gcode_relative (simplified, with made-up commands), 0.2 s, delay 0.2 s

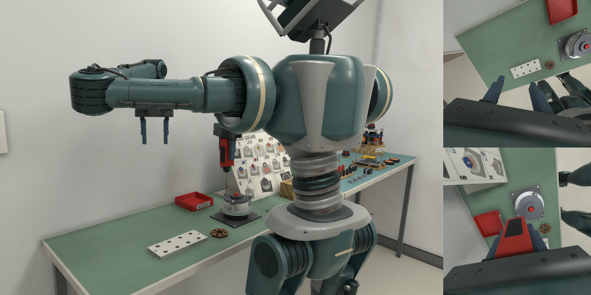R 419 27 232, 0 -1 -100, -98 -22 1, 42. L 340 331 325, 0 0 -100, -34 -94 0, 52. Base. Camera -599 629 503, 85 -48 -20, -49 -87 2

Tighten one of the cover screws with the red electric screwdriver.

T1 G91 G1 X-0.2 Y0.6 Z-0.5 A0.0 B0.0 C0.0 S31.9
